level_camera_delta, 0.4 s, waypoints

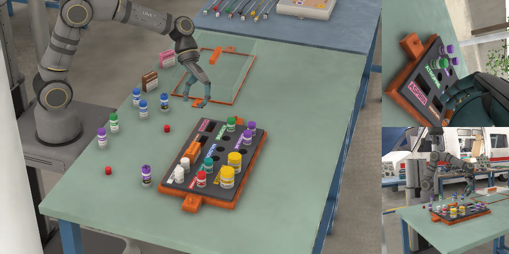R 1 1020 1574, -30 88 -38, 81 3 -59, 41, tips 13 12 104, 17 66 106, 4 66 105. Camera 1120, 0 58 82, 100 1 0

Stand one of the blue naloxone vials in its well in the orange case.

R378503547530539466501t499499500i500500500m500500500
